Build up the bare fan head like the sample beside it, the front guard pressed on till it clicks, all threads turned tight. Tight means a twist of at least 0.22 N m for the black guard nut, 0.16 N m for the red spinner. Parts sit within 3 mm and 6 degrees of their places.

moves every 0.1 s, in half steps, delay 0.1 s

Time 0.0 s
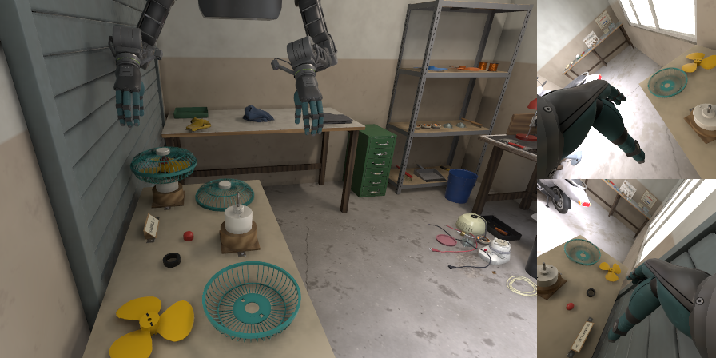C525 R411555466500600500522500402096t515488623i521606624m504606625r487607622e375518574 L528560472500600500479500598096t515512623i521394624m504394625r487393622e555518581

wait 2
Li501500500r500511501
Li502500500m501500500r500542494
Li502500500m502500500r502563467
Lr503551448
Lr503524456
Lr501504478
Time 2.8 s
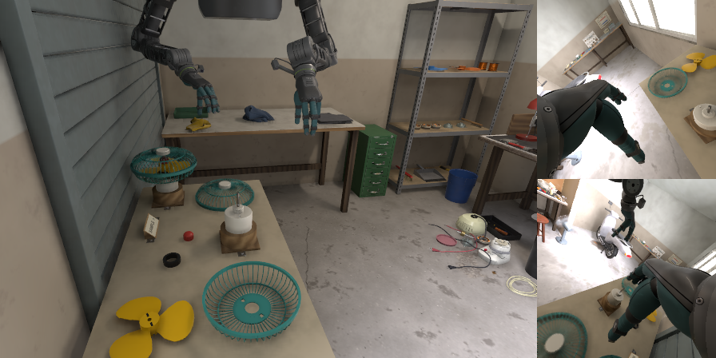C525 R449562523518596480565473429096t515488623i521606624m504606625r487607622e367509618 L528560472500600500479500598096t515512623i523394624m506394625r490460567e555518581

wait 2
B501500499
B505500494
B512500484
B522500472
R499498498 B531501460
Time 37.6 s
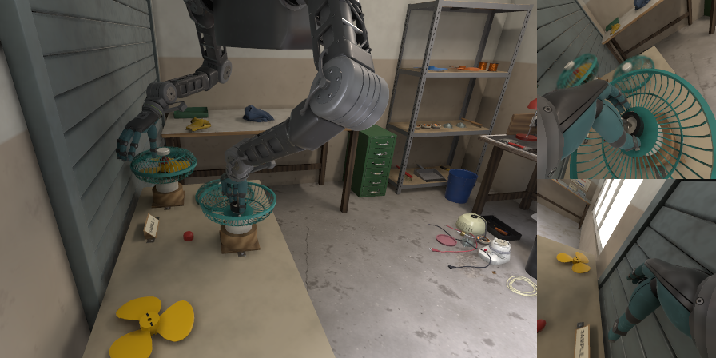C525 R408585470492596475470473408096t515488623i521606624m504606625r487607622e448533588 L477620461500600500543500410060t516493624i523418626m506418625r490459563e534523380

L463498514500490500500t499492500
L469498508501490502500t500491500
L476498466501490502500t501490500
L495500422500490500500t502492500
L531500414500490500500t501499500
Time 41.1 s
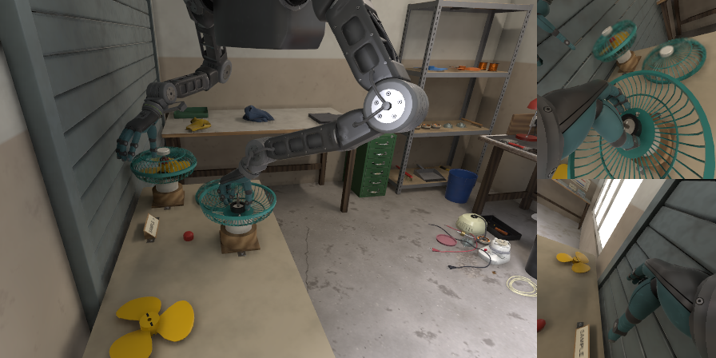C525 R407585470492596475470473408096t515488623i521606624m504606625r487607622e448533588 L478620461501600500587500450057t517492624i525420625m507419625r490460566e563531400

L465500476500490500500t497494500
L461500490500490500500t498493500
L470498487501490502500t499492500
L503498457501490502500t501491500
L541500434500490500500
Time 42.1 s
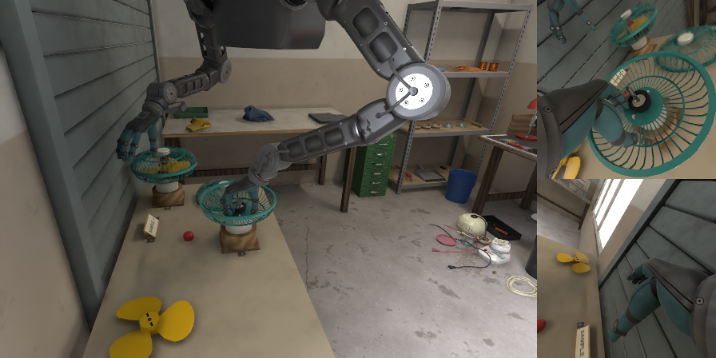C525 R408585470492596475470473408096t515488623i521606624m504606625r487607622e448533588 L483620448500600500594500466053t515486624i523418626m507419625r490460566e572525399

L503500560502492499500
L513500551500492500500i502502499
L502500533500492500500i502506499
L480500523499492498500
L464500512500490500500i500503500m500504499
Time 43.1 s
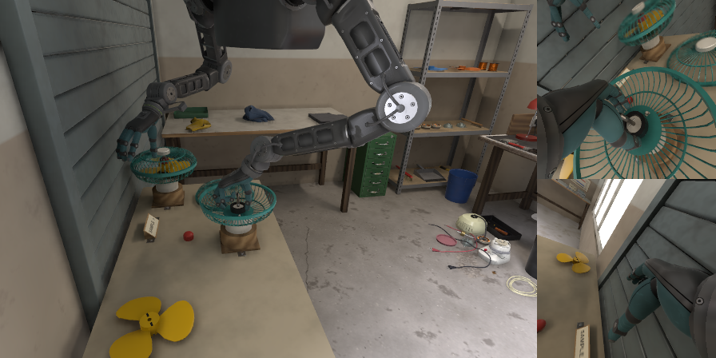C525 R408585470492596475470473408096t515488623i521606624m504606625r487607622e448533588 L476620457500600501598500482059t517493624i524419626m506419625r490460566e572533412

L476500478501490502500t499491500
L517498461501490502500t501492500
L559498449500490500500t502493500
L585500478500490500500t501500500
L572500514500490500500t501503500
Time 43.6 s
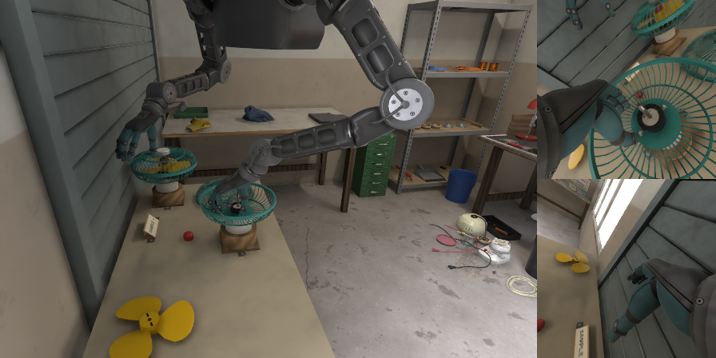C525 R407585470492596475470473408096t515488623i521606624m504606625r487607622e448533588 L477620448500600500600500491050t514484624i523419625m506418625r490460566e575530410

L524500534500490500500t501504500
L480500534498490501500
L471500547500492500500e487530544
L485500558502492499500i502499500e493524549
L496500552502492499500e499516547
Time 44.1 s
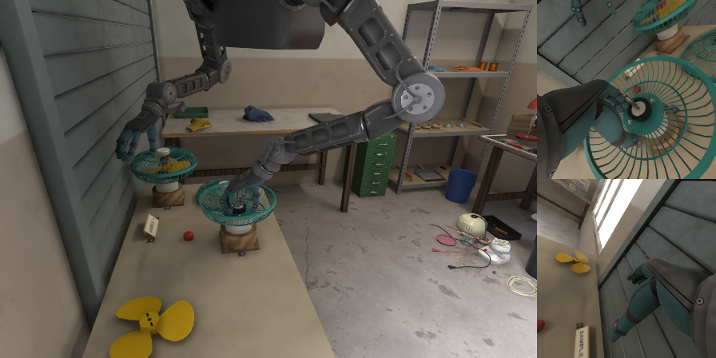C525 R407585469492596475470473408096t515488623i521606624m504606625r487607622e448533588 L482620453500600500600500500054t515487624i522417625m506418625r490460566e581530419

L499500536500492500500i502505500e502510537
Li501506500m500502500
Lm500504500
Li499502500m500505500
Lm501506500
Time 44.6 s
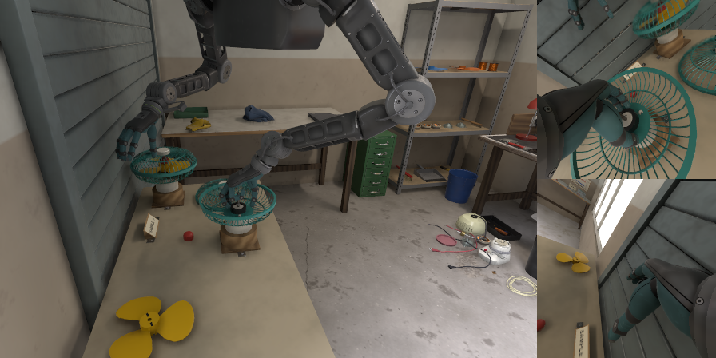C525 R407585470492596475470473408096t515488623i521606624m504606625r487607622e448533588 L481620460499600500600501506055t515487624i525419625m506415625r490460566e581532427

L497502503
L477502501499496498500m501506499
L463502495499492498500m500506499
L473500482500490500500i500499500m500503499
L491500467500490500500m500498500
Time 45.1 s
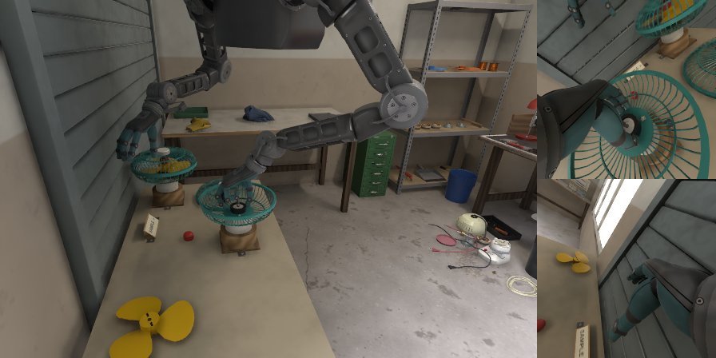C525 R407585470492596475470473408096t515488623i521606624m504606625r487607622e448533588 L477620460500600500600500509056t515492624i524420625m507422625r490460566e578535428

L495500460500490500500
L483500461501492502500t498493500
L475500468499492503500t498492500
L477500476498490501500t499491500m500499500
L504498482500490500500t500491500
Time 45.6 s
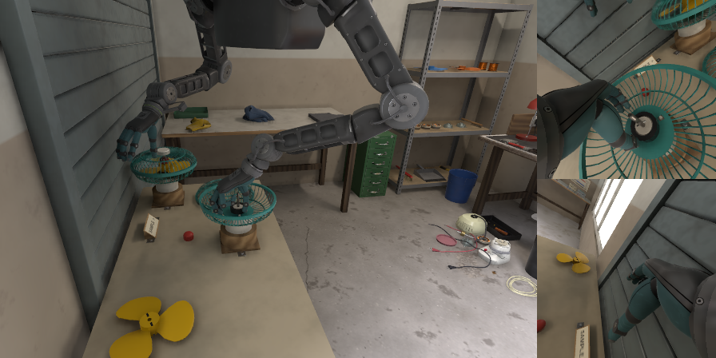C525 R408585470492596475470473408096t515488623i521606624m504606625r487607622e448533588 L474620452500600500598500517057t513491624i524419625m507419625r490460566e578535427

L532498494500490500500t502492499
L539500523500490500500t502497499
L526502546500490500500t501503500
L506502544500490500500
L499502528500492500500t500504500
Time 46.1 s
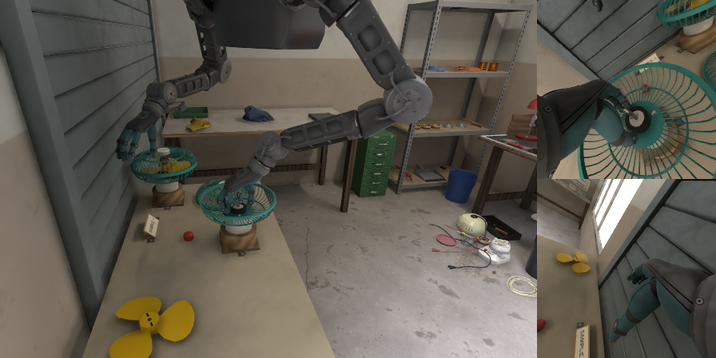C525 R407585470492596475470473408096t515488623i521606624m504606625r487607622e448533588 L480620456500600500597500526051t515485624i524419625m507419625r490460566e582533433

L497502511t500502500
hold
hold
Lt500497500i500503500m500502500
Lt500492500i500508500m500508500
Lt501486499i499506500m499506499r500500499
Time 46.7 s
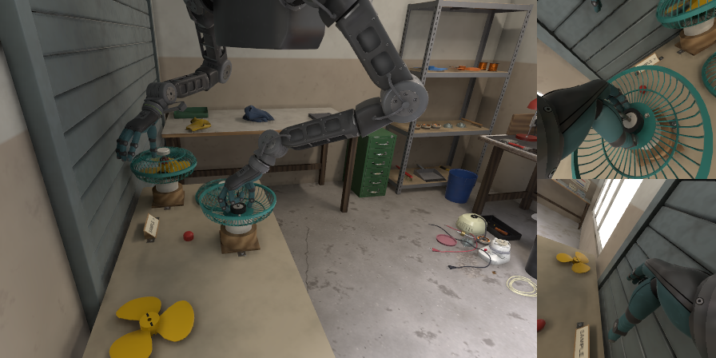C525 R407585470492596475470473408096t515488623i521606624m504606625r487607622e448533588 L480620458500600500596500529053t515487624i524420625m507419625r490460566e582533438

Lt500496500i500505500m500505500r500500501
Lt501497500i500503500m500502500
Lt502480496i499511498m500510498r500500499
Lt504464489i498519496m499517495r500500497
Lt504458484i497522494m499519493
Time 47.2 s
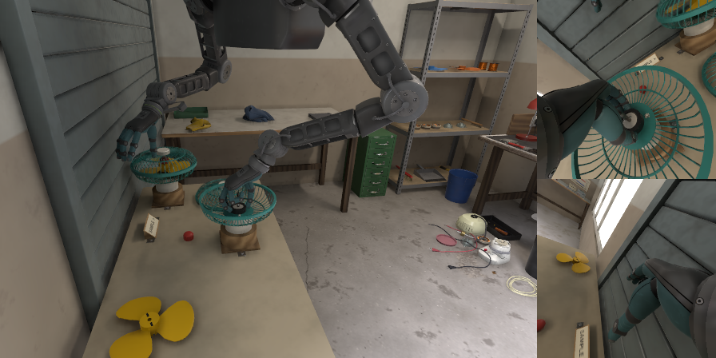C525 R407585470492596475470473408096t515488623i521606624m504606625r487607622e448533588 L480620458500600500596500529042t515482624i524424625m506425625r490460565e582533438

Lr500500497
L498500501500504500500t505458484i497524494m500521493r500500497
L498500501500512500500
L498500501500526500500m500520493r500500497
L498500501500536500500t505459485i498523494m500519493
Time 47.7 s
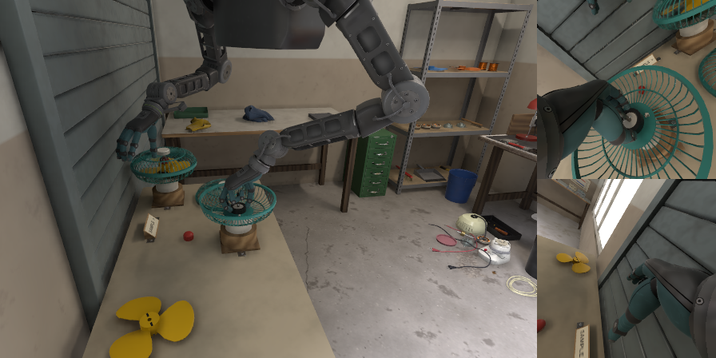C525 R407585470492596475470473408096t515488623i521606624m504606625r487607622e448533588 L480620458500600500597500523040t514481624i524425625m506427625r490460561e582533436

L498500501500542500500t504463487i498521495m500517494r500499497
L498500501500546500500t504465489i498519496m500516495e473496412
L498500501501548502500t504468490i498518496m500515495r500499498
L498500501503546501500t504470491i498517496m500514495r500499498
L498500501502546499500t503471492m500513496
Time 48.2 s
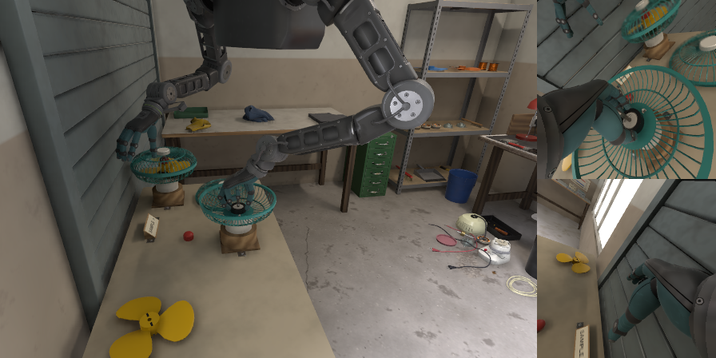C525 R407585470492596475470473408096t515488623i521606624m504606625r487607622e448533588 L479620458500600500599500484040t514481624i524425626m506426625r490459557e576532417

L498500501500546500500r500499499
L499500503500546500500t503469491m500514495
L499500503502546499500t503468490
L498500501502548499500t504465489i497519496m500516495
L499500503502548499500t504462487i497521495m500517494
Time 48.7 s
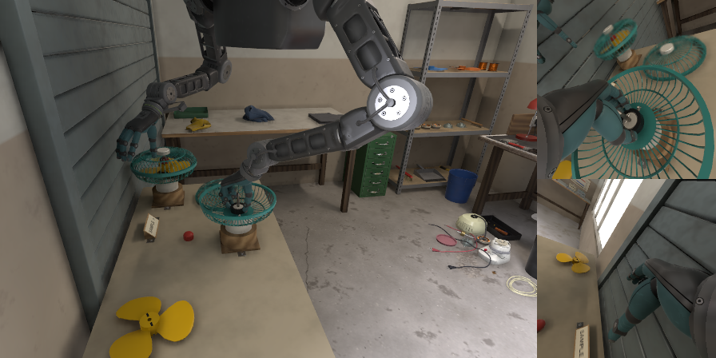C525 R407585470492596475470473408096t515488623i521606624m504606625r487607622e448533588 L479620458500600500584500446040t514481624i524425625m506427625r490457556e564530399

L499500503500546500500
L499500503500546500500
L499500503502546499500t504463487
L499500503502546499500t504463488i498520495
L500500500500534500500
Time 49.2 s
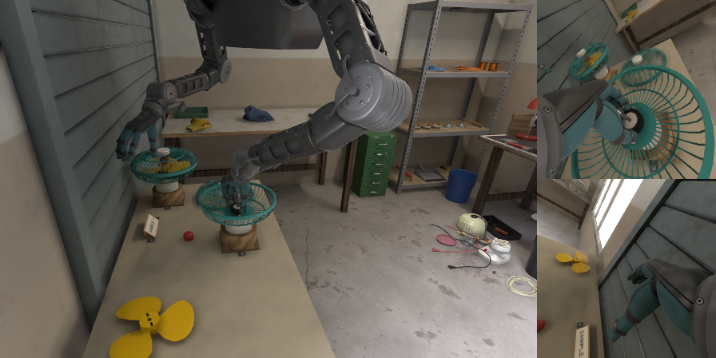C525 R407585470492596475470473408096t515488623i521606624m504606625r487607622e448533588 L479620459500600500555500416040t514481624i524425626m506427625r490457556e546525385

Lt504464488m500516494
Lt504466489i497519495m500515495e485494494
hold
Lt504467490
Lt503470491i498517496m500514496r500499500
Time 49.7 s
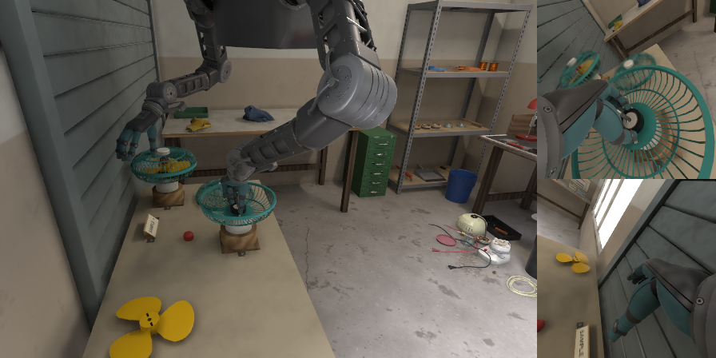C525 R407585470492596475470473408096t515488623i521606624m504606625r487607622e448533588 L479620459500600500545500411040t514481624i524425625m506427625r490457556e538523381

Lt501486498i499508499m500506499
L500498500t500501500i500499500m500499500r500501500
L503496503t500503500i500497500m500498500r500501500
L509496508t500504500i500496500m500496500
L506498517502484499500t501508500i500492500m500492500r500501503
L496500525502464499500i500496500m501493500r500501505
L487500513500448500500t502504500i500499500m501497500r500502508
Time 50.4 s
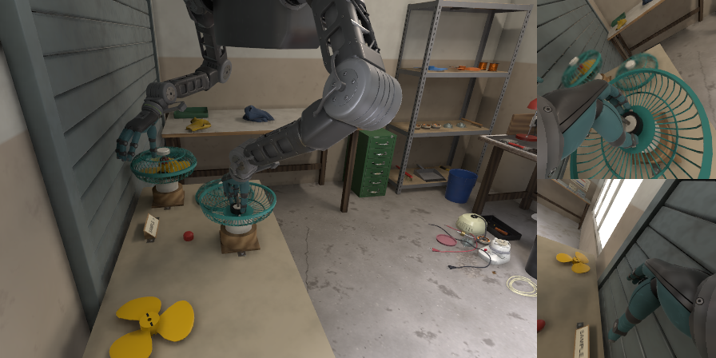C525 R407585469492596475470473408096t515488623i521606624m504606625r487607622e448533588 L479620461500600500552500414056t514489624i524418626m505419626r490458557e541524382

L477500489498444501500t502499500r500501506
L472500473500444500500t503495500r500501505
L465500471500444500500t502494500
L465500478498444501500t500492500
L467500483499444503500t499492500
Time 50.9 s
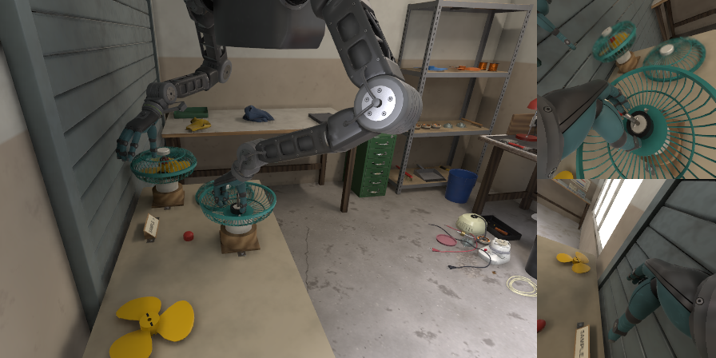C525 R408585470492596475470473408096t515488623i521606624m504606625r487607622e448533588 L473620457501600500586499449060t517494624i524418626m506418626r490460566e557530395

L491498478499442503500t499490500
L520498466501442502500t501489500
L544500487500444500500t501491500
L549500520498444501500t501498500
L533502542498444501500t500503500e555504623
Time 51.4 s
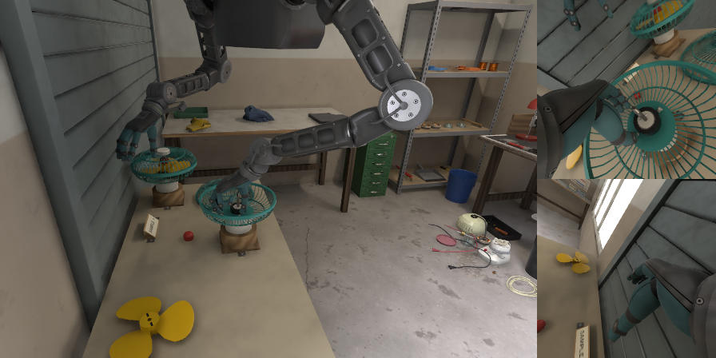C525 R408585469492596474470473408096t515488623i521606624m504606625r487607622e448533588 L476620452500600501600500496050t515483624i524418626m506418626r490460566e573532412

L516504537498444501500t500504500e533508620
L502502518498460501500t500504500
L501502508500480500500
Lt500501500
hold
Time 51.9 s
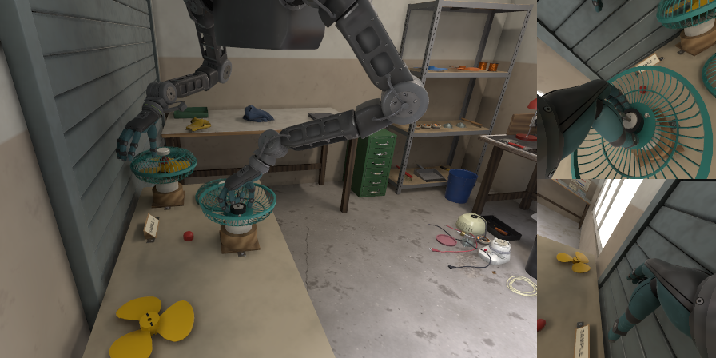C525 R407585470492596475470473408096t515488623i521606624m504606625r487607622e448533588 L480620458500600501595500530054t515488624i524418626m506418626r490460566e581533435

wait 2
Lt500491500i500508500m500509500
Lt500494500i500503500m500503500
Lt500499500m500502500
Li500502500m500506500
Lt500501500i500501500m500506500
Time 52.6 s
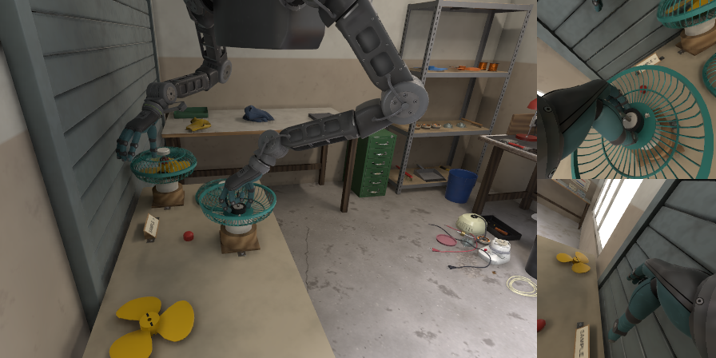C525 R407585470492596475470473408096t515488623i521606624m504606625r487607622e448533588 L480620458500600501596500529046t515483624i524422626m506422626r490460566e581534436

Lm500506500
Lt501486498i499507499m500506498r500499499
Lt502470493i499515497m499513495r500500497
Lt504457485i498522494m499521491
Lr500500497
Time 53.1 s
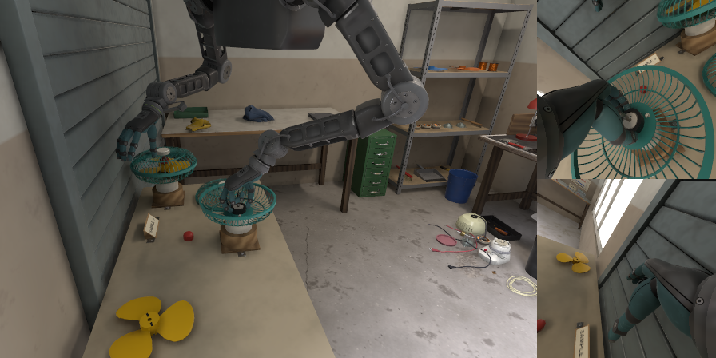C525 R407585470492596475470473408096t515488623i521606624m504606625r487607622e448533588 L480621458500600501596500529041t515482624i524425625m506427625r490460564e581534436

L500498500500504500500t504457484i498524494m500522491r500500497
L498498501500510500500t503462487i498521495m500520493r500500497
L498498501500518500500t503466490i498519496m500518494r500500497
L498498501500530500500t503464488i497519495r500499497
L500500500500540500500
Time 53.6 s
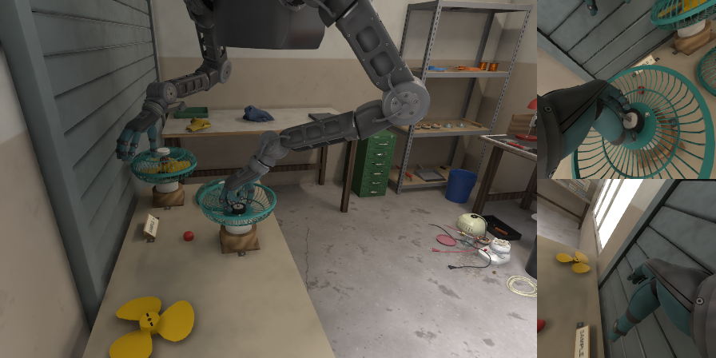C525 R407585470492596475470473408096t515488623i521606624m504606625r487607622e448533588 L480620458500600500598500521040t515482624i524425625m507427625r490460559e581534432

L498500501500546500500t502467490i498518496m499517494r500499498
L499500503500544500500t500469491i499517496m499515495r500499498
L499500504501534502500t498469491
L501500504503522501500t495469491m500513495r500499499
L501500504502518499500t493469491r499499499
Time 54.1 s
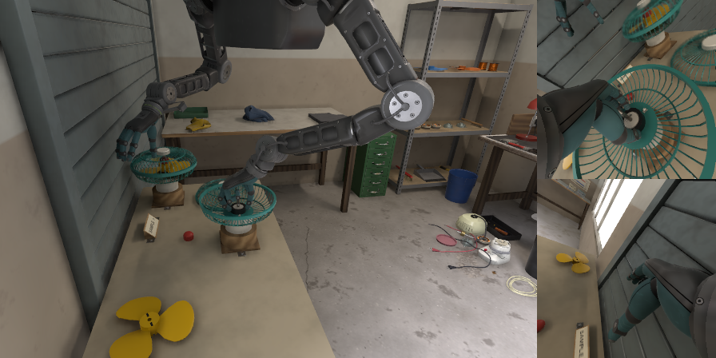C525 R407585469492596475470473408096t515488623i521606624m504606625r487607622e448533588 L479620457500600500599500488040t521482624i523425625m505429625r490458556e576533416

L501500504500518500500t493467490i499518496m501514495
L501500502500498500500t492465489i499519496
hold
hold
Lt492465489m501515494
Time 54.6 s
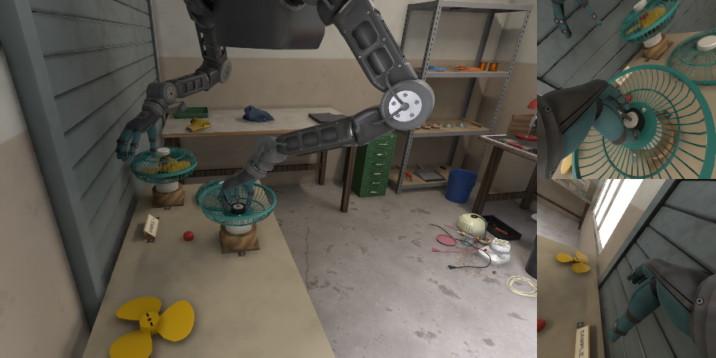C525 R407585470492596475470473408096t515488623i521606624m504606625r487607622e448533588 L479620458500600500599500486040t520482624i524425626m505429625r489457555e575532414

hold
Lt495474493i499515497m501512496
Lt497491499i500505500m500504499
L500498500t500501500i500499500m500499500
L501496502t500503500i500497500m500497500
L500492500t499504500i500495500m500495500
L500480500t497509499i500490499m501488499r500502505
L499464498500500500500t496506500i500494500r501501505
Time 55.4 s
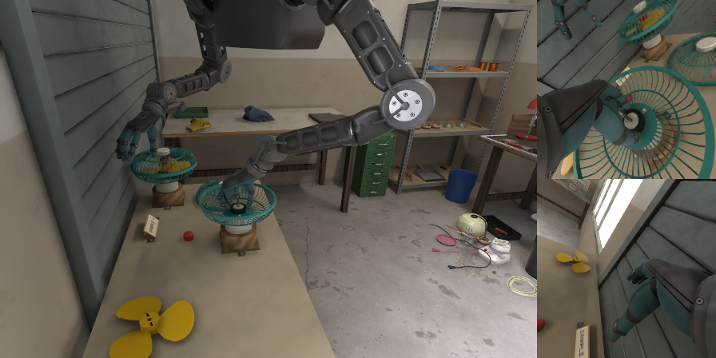C525 R407585470492596475470473408096t515488623i521606624m504606625r487607622e448533588 L479619458500600500599500485049t520486625i524420626m505424626r489457555e575532414

L499444498t496503500i500498500m501494500r501501505
L495430491i500502500r500501506
L485438467500494500500t498499500r500501505
L472458442500486500500r500501504
L457482413500474500500
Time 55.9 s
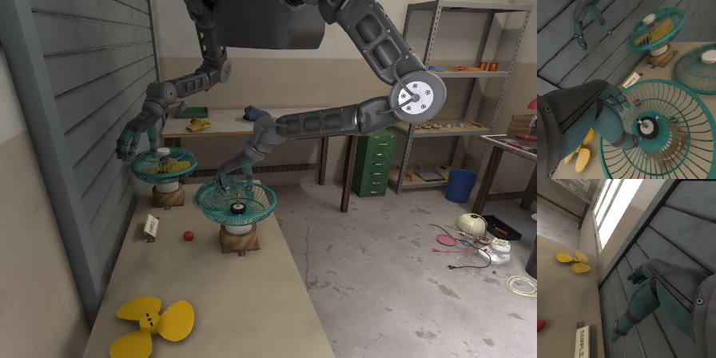C525 R407585470492596475470473408096t515488623i521606624m504606625r487607622e448533588 L477605453500600500599500488059t515490624i524417625m506416626r490460565e577528409

L448498393500462500500r500500501
L442510382500452500500e477518499
L440516383500446500500e472528509
L439526385498442501500e464540525
L440532387498440501500
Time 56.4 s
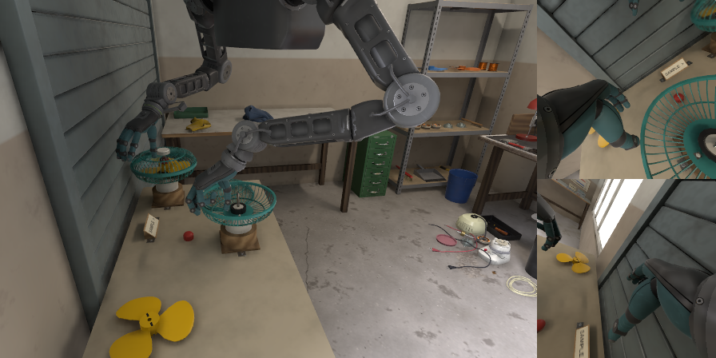C525 R407585470492596475470473408096t515488623i521606624m504606625r487607622e448533588 L463606426500600501597500526059t515490624i524417625m506416626r490460566e572530407

L440540389498440501500
L441544391498440501500
L440548394500442500500
L440550394497446499500e405542525
L440552396497454499500
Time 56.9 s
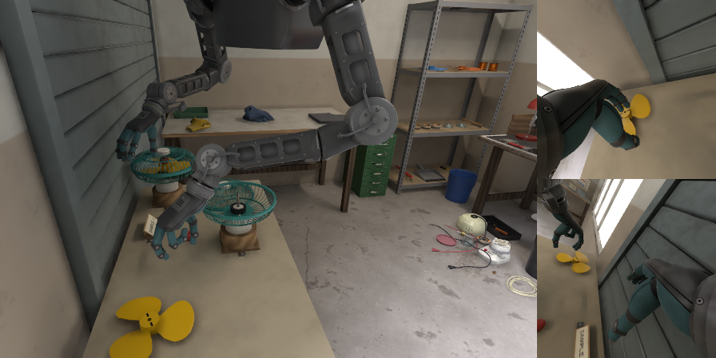C525 R407585470492596475470473408096t515488623i521606624m504606625r487607622e448533588 L448617397500600501570499571059t515490624i524417625m506416626r490460566e557543417

L443554399498462501500
L451556417498476501500
L462556435498490501500
L479548461
L491536480
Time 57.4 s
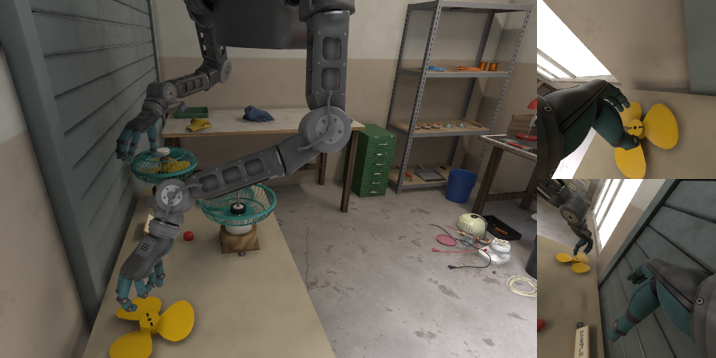C525 R407585470492596475470473408096t515488623i521606624m504606625r487607622e448533588 L436631376500600501552500586059t515490624i524417625m506416626r490460566e533548418

L499520496500500500500
hold
hold
L500500500
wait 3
L506512498t500495500i500502500m500502500
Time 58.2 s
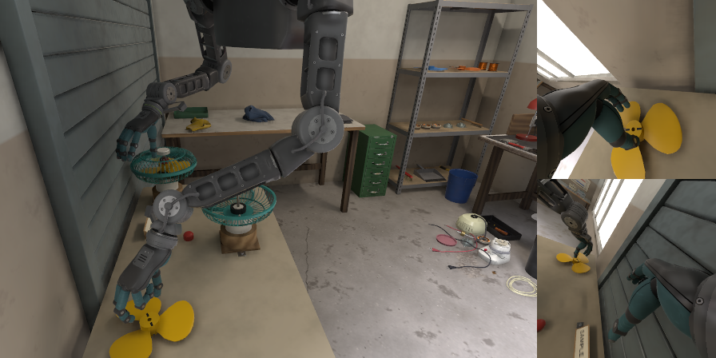C525 R407585470492596475470473408096t515488623i521606624m504606625r487607622e448533588 L435635375500600501552500586059t515490624i524417625m506416626r490460566e529548417

L511524496497498499500t501481498i499509499m500509498r500500498
L511538496t500493500i500504500m500504499r500500499
L506542498t501479496i499512499m500512498r500500498
L503536497t499508501i500497501m500498501r500500501
L502524499
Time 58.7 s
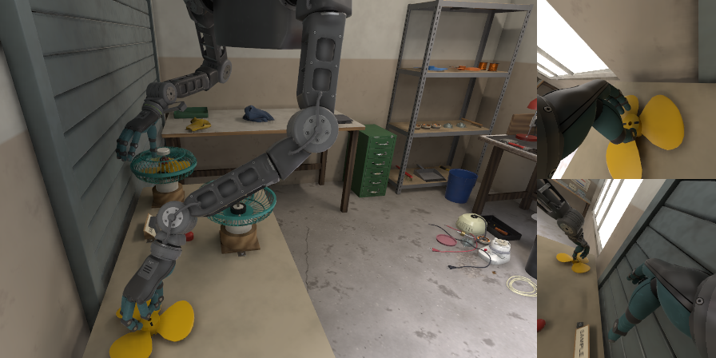C525 R407585470492596475470473408096t515488623i521606624m504606625r487607622e448533588 L437642374500600500551500586031t516473623i523427625m506426624r490460564e526549419

L504516501t500515502
L508516506t501512501
L506510504t501507500
Lt500501500
Lt500498500
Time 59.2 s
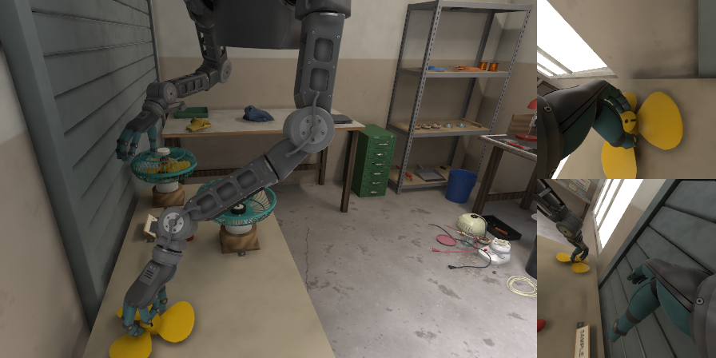C525 R407585470492596475470473408096t515488623i521606624m504606625r487607622e448533588 L437645374500600500551500586054t515489624i523420626m506420625r490460566e524549419

Lt500497500
hold
hold
Lt500488500i500512500m500512500
hold
Lt500499500i500502499m500501500
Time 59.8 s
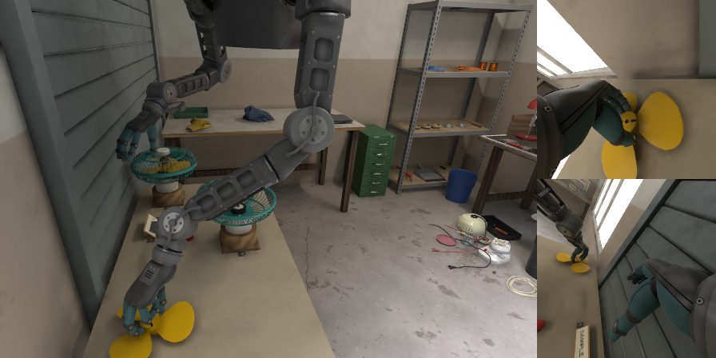C525 R407585470492596475470473408096t515488623i521606624m504606625r487607622e448533588 L437645374500600499551500586040t515481624i524426626m506426626r490460566e524549419

Lt501491498i500502498m500502498r500500499
Lt502476493i499509497m500509496r500500497
Lt504462486i498519495m499519493
L498490501m499519493r500500497
L499472504i498518495m499520493r500500497
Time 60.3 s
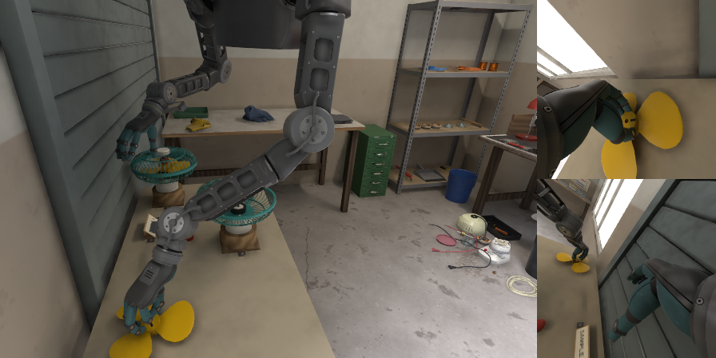C525 R407585470492596475470473408096t515488623i521606624m504606625r487607622e448533588 L437645374500600499551500586032t516476623i524430625m506428625r490460563e524549419

L506448517t503466487e543500496
L513426538500502500500r500500497e563500500
L517412558500506500500r500499497e571500506
L519408570500510500500e573498510
L521410575500512500500e568494509
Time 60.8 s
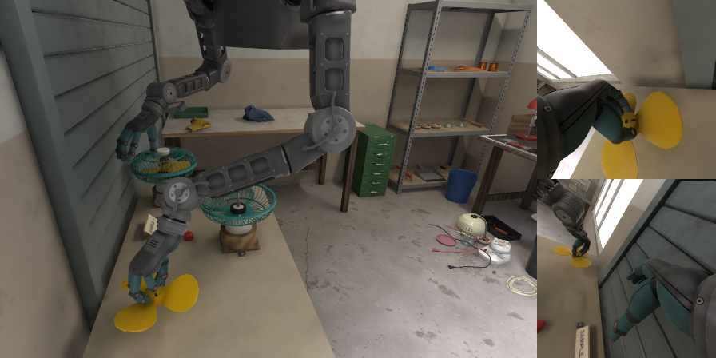C525 R407585470492596475470473408096t515488623i521606624m504606625r487607622e448533588 L440628383500600499553501585031t516476624i523431625m505428625r490459558e536549419

L524412578500514500500r500499498
L528416584500516500500
L533424586499518498500
L538434591501518497500
L545446597502518499500e558482510
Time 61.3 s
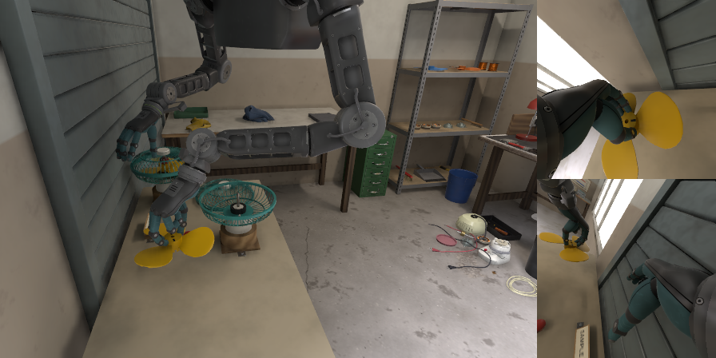C525 R407585470492596475470473408096t515488623i521606624m504606625r487607622e448533588 L447607404500600498564501577031t516476624i523431625m505428625r490458556e553546422

L552458601502518499500t502466486r500499499e561478512
L555470602500518500500e558476517
L557480603500518500500
L558488605500518500500
L560494604502516499500
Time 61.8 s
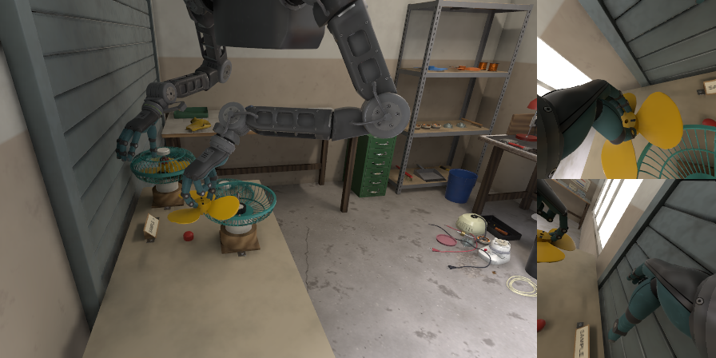C525 R407585470492596475470473408096t515488623i521606624m504606625r487607622e448533588 L461598430500600499575501566031t515476624i523431625m505428625r490457555e568541427

L560500604502512499500
L557504597502510499500t502466487e539478529
L552504588500506500500e532482527
L541504566
L528504547
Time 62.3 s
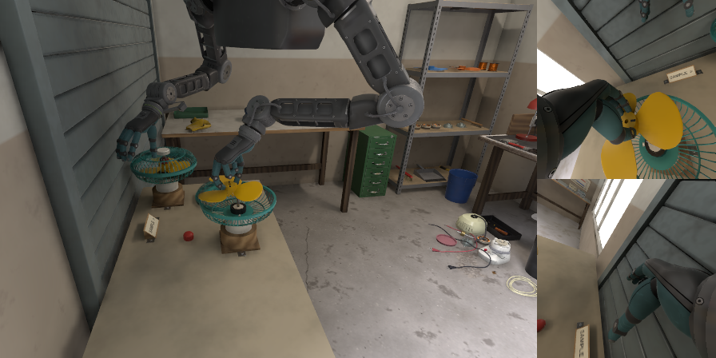C525 R407585470492596475470473408096t515488623i521606624m504606625r487607622e448533588 L475598454500600499581501559031t515476624i523431625m505428625r490457555e579535435

L515502527
Lt501467487m501518493
hold
hold
hold
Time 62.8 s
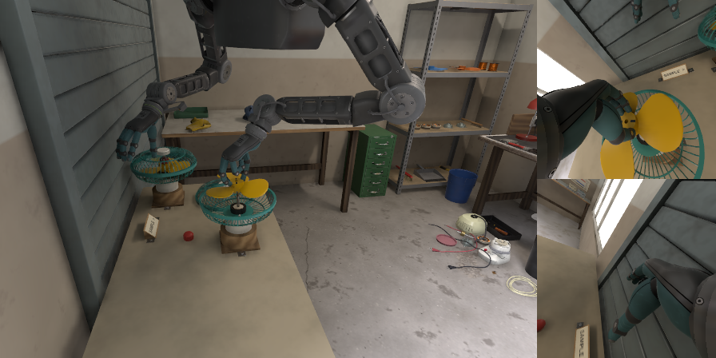C525 R407585470492596475470473408096t515488623i521606624m504606625r487607622e448533588 L478598459500600499581501559031t513476623i524431625m507428625r490457555e582534438

Lt504467488
hold
hold
L503510503501492502500t506468489i498515496m499518494
L506518504501484502500
L506522504501486502500
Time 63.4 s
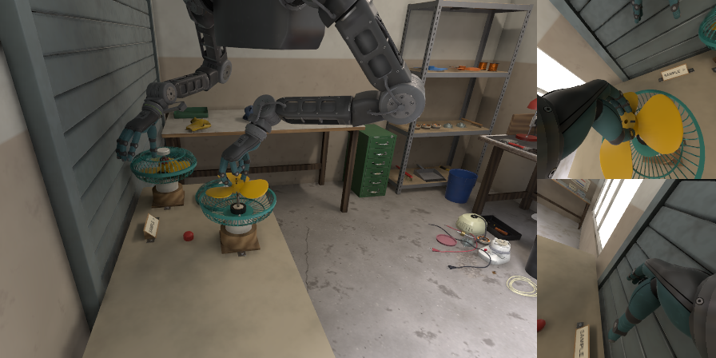C525 R407585470492596475470473408096t515488623i521606624m504606625r487607622e448533588 L478599459500600499580501560031t513476624i524432625m507428625r490457555e581534439

L502518499t504469490m499517494
L499510498500498500500t504470490i498514496m499516494
hold
Lt504471490
hold
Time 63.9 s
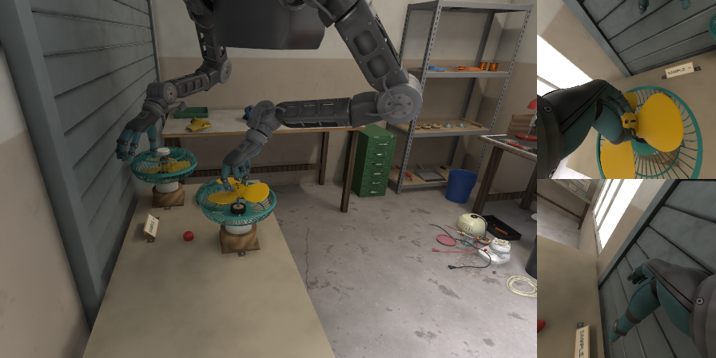C525 R407585470492596475470473408096t515488623i521606624m504606625r487607622e448533588 L479603460499600500576501565032t514477624i524431625m506428625r490457555e581534441

hold
L500500500
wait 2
L500514500500502500500
L500528500500504500500
L499536498500506500500
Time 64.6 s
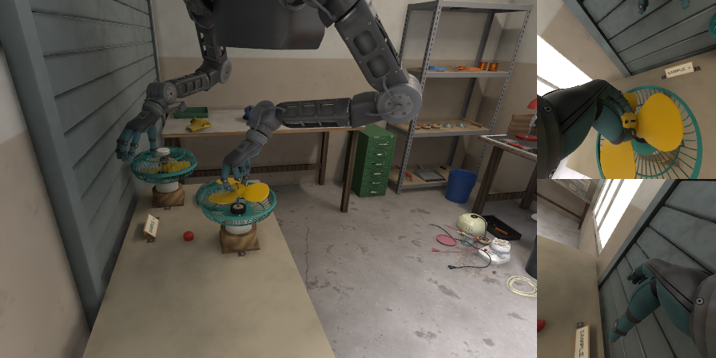C525 R407585470492596475470473408096t515488623i521606624m504606625r487607622e448533588 L479604460499600500576501565032t515477624i524431625m506428625r490457555e581534441

L500536500500506500500
L499530498500506500500t504470490
L500520500
L499510498
hold
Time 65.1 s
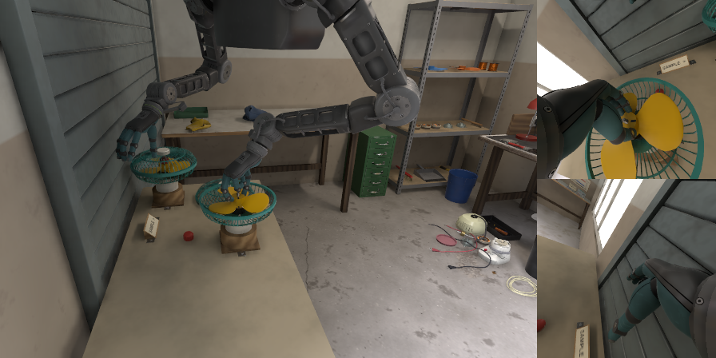C525 R407585470492596475470473408096t515488623i521606624m504606625r487607622e448533588 L479612459499600500579501561032t515477624i524431625m506428625r490457555e579535440

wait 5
L500500500t502484496i499507498m500508498
L500498500t499500500i500501500m500501500
L500496500t500502500i500498500m500498500
L500492500t500504500i500496500m500496500
L500480500t500508500i500490500m500491500r500501503
